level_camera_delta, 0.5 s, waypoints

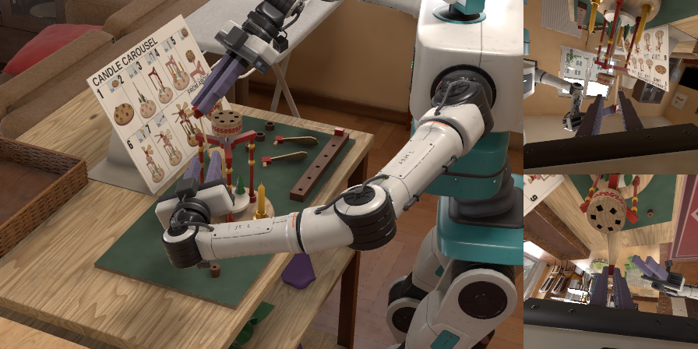R -114 785 1496, -61 68 -41, 59 5 -80, 11. L -102 856 1403, 9 -1 100, -92 38 9, 32. Base. Camera 1109, 0 53 85, 100 0 0

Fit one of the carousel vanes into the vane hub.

R503501520551455521496 L500500500500500500500
